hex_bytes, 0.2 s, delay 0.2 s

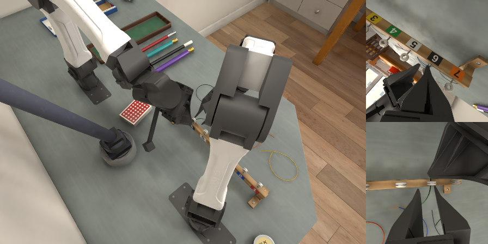R 53 571 347, -52 85 -5, -70 -39 60, 26. L 17 572 333, 71 69 16, -58 43 69, 0. Camera 647, 0 86 51, 100 0 0

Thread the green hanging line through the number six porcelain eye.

7BF82B7857EE79A7FCA768D282B7AF7C89557BEFFF
